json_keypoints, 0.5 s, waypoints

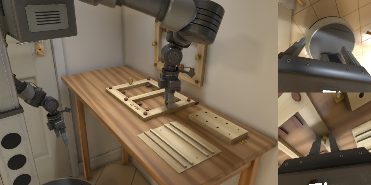R 446 -299 835, 0 0 -100, -42 -91 0, 26. L 140 172 540, 11 -15 -98, 0 -99 15, 110. Base. Camera -198 -891 1270, 58 71 -41, 77 -63 0
{"right": {"points": [446.2, -298.5, 955.1, 455.8, -277.7, 835.1, 436.7, -319.3, 835.0]}, "left": {"points": [126.6, 189.4, 658.4, 139.4, 107.7, 549.9, 139.7, 236.3, 530.9]}, "base": [0.0, 0.0, 0.000]}

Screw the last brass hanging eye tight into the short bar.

{"right": {"points": [445.1, -297.9, 980.5, 451.2, -275.9, 860.5, 439.0, -319.9, 860.5]}, "left": {"points": [126.4, 189.6, 658.3, 139.2, 107.8, 549.8, 139.5, 236.4, 530.8]}, "base": [-0.1, 0.0, 0.000]}
